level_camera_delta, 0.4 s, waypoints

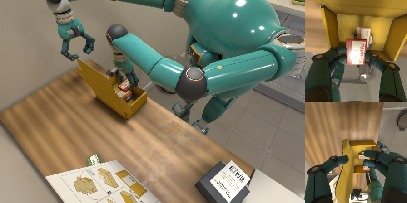R -286 431 557, 6 100 -3, 63 -1 78, 32, tips 0 -25 129, 12 24 131, -12 24 131. L -112 541 505, 1 100 0, -78 1 62, 43, tips 0 30 145, 12 -30 146, -12 -30 146. Base. Camera 655, 1 80 60, 100 -1 0

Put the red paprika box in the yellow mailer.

R500500500500500500499i500500500m500499499 L476554509500501501485t500488497i500511498m500510498 B500500500
